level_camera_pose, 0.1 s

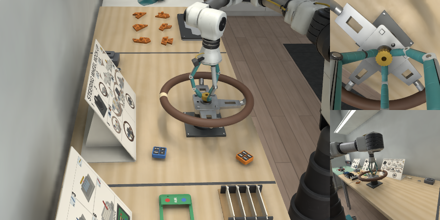R 172 821 1264, 0 100 0, -30 1 95, 28, tips 0 -22 198, 17 9 198, -18 10 198. Base. Camera 957, 1 58 82, 100 -2 0
R543705566500600500470501595028t500500500i500500500m500500500 B500500500

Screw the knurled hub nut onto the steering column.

R543706567500600500532500595014t500517495i480487492m520487492
